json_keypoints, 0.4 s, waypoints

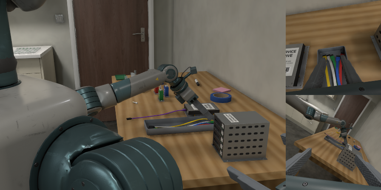R 411 -306 201, 57 79 -20, 80 -49 35, 128. L 900 44 56, 49 -47 -73, -69 -72 0, 43. Camera -130 -436 496, 74 60 -30, 62 -78 -2
{"right": {"points": [342.3, -401.3, 224.6, 352.1, -269.7, 175.0, 470.2, -342.1, 226.9]}, "left": {"points": [841.1, 100.1, 143.5, 878.5, 21.1, 55.5, 922.1, 66.6, 55.7]}}

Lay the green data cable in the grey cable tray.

{"right": {"points": [341.9, -401.2, 224.5, 351.8, -269.6, 174.8, 469.8, -342.1, 226.9]}, "left": {"points": [784.3, 155.9, 214.4, 812.6, 68.8, 125.5, 872.9, 131.7, 125.7]}}
